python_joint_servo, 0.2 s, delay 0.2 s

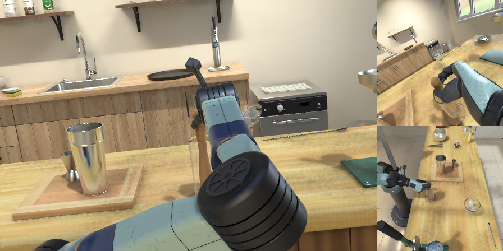R joints 23 65 108 109 -66 29 73, 289 459 196, -55 66 -51, 74 66 7, 18, tips 15 29 124, 21 62 126, 7 62 125, -10 43 56, -22 41 51. Camera 288 -679 469, -3 97 -24, 99 0 -11
arm.servo_j([0.404, 1.135, 1.893, 1.904, -1.145, 0.509, 1.270])
arm.gripper.move(0.018)
arm.move_thumb(0.015, 0.029, 0.124)
arm.move_index(0.021, 0.062, 0.126)
arm.move_middle(0.007, 0.062, 0.125)
arm.move_ring(-0.010, 0.043, 0.056)
arm.move_little(-0.022, 0.041, 0.051)

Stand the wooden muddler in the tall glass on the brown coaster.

arm.servo_j([0.404, 1.136, 1.886, 1.909, -1.149, 0.505, 1.271])
arm.gripper.move(0.030)
arm.move_thumb(0.015, 0.021, 0.124)
arm.move_index(0.021, 0.071, 0.125)
arm.move_middle(0.007, 0.069, 0.125)
arm.move_ring(-0.010, 0.043, 0.057)
arm.move_little(-0.021, 0.041, 0.051)
